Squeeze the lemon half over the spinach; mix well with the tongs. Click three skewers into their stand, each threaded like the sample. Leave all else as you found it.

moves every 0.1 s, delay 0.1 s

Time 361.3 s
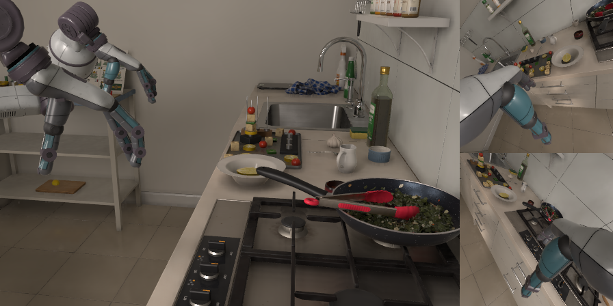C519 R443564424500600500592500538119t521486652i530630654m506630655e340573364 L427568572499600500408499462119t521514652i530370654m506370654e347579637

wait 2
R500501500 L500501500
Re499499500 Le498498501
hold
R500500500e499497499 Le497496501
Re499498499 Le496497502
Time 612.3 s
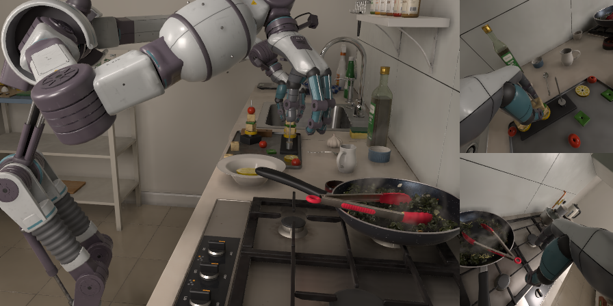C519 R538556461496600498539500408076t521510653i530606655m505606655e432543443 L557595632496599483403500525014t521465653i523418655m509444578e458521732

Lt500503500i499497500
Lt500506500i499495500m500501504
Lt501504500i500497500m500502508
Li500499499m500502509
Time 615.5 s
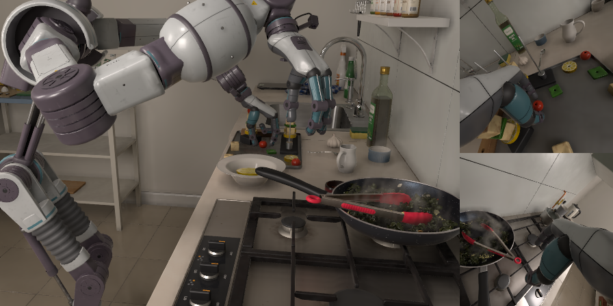C519 R539556461496600498539500408076t521510653i530606655m505606655e432543443 L534617626500600493400500494018t521469653i523415655m509446593e461527729

Lt500496500i501505500
Lt500496500i501505500
Lt500500499i500501500
Lt500496499i500504499m500500499
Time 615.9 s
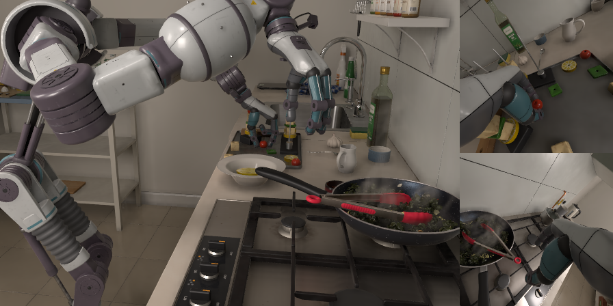C519 R538556461496600498539500408076t521510653i530606655m505606655e432543443 L534617626500600493400500494013t521465654i523419655m509446593e461527729

Lt501492498i501507498m500500496
L500499500t501491498i501509498
L500492500m500500496
L500482500t501491498i501509498m500500496
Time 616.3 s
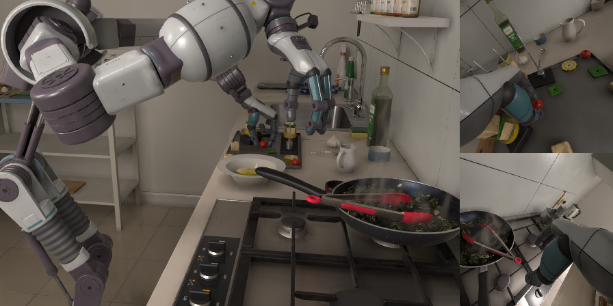C519 R538556461496600498539500408076t521510653i530606655m505606655e432543443 L533617626500600493400500494012t522465653i523419655m509446589e461527729

L500467500m500500496e496480505
L500455500500501500500m500500496e495473505
L503449501500503500500e494470504
L505453501500505501500m500500496e493473505
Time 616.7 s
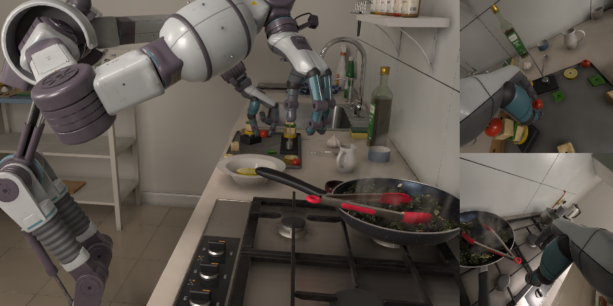C519 R538556461496600498539500408076t521510653i530606655m505606655e432543443 L534602626501600493400501495012t522465653i523420655m509446584e459516731

L512462503500510500500e492479506
L518471504500515500500m500500497
L521477506500518500500m500499498
L523478506500519500500
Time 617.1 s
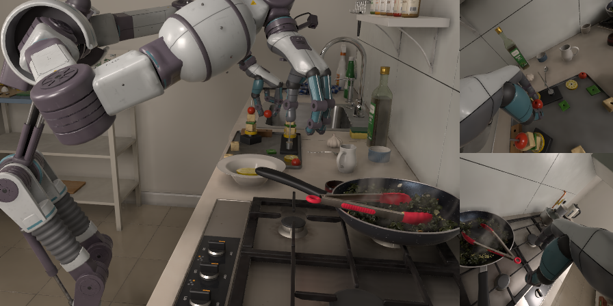C519 R538556461496600498539500408076t521510653i530606655m505606655e432544443 L538588627500600493400500508012t522465653i523420655m509446581e456510733

L523480506499519500500
L523479505499519500500
L523480506499519500500
L523481506500519500500e503498496
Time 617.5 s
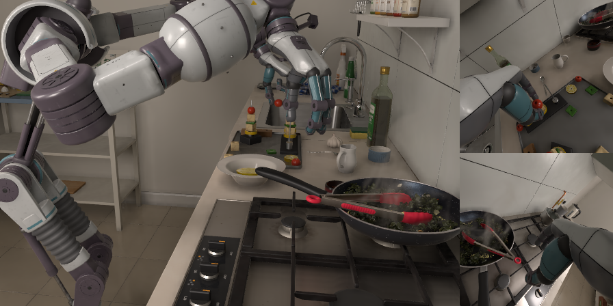C519 R538556461496600498539500408076t521510653i530606655m505606655e432544443 L548578629497600494408500539012t522465653i523420655m509445580e456508733

L521485505500518500500
L518490504499516500500
L512499503499510500500
L507504502500505500500
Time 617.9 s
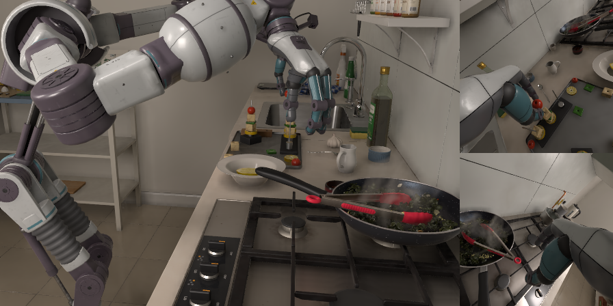C519 R538556461496600498539500408076t521510653i530606655m505606655e432544443 L557572631495600494420500560012t522465653i523420655m509445579e458511731

hold
L500502500
L499501500500500499500
hold
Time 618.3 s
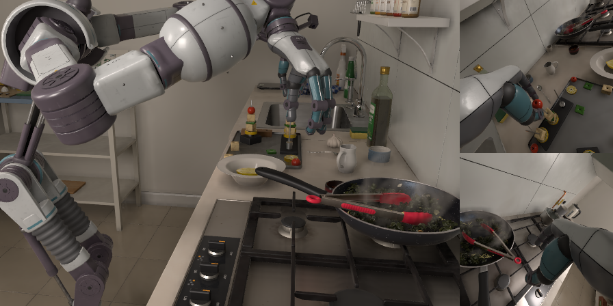C519 R538556461496600498539500408076t521510653i530606655m505606655e432544443 L558573632495600495422500562012t522465653i523420655m509445580e458512731

hold
L501502501
L501504501
L500508501
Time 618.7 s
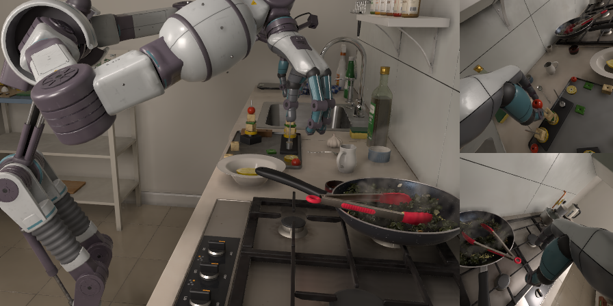C519 R538556461496600498539500408076t521510653i530606655m505606655e432544443 L558574632496600495422500562012t522465653i523420655m509445580e458512731

L500513501
L500520501e501507500
L500526500e502509499
L500528499e502511499
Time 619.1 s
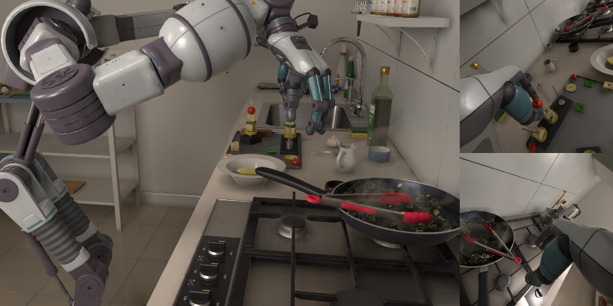C519 R538556461496600498539500408076t521510653i530606655m505606655e432543443 L558581632496600495422500562012t522465653i523420655m509445580e459515731

L500526500t501493498i501507498m500500499e502512499
L500516500500500500500t500498500i500502500e501507500
L499507500t500501500i500499500m500500501
L499502500m500500501
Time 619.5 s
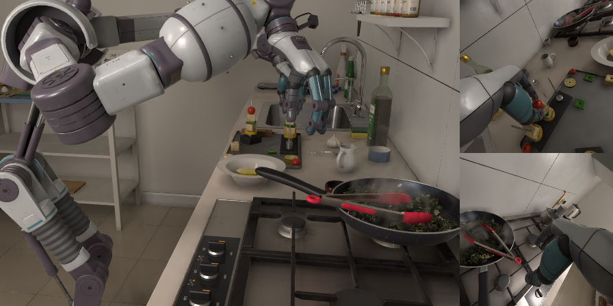C519 R539556461496600498539500408076t521510653i530606655m505606655e432543443 L558589632496600495422500562013t522465653i523419655m509445579e459518731

Lt500501500i500499500
Lt500501500
L500501500t500503500i499497500
Lt500504500i499496500
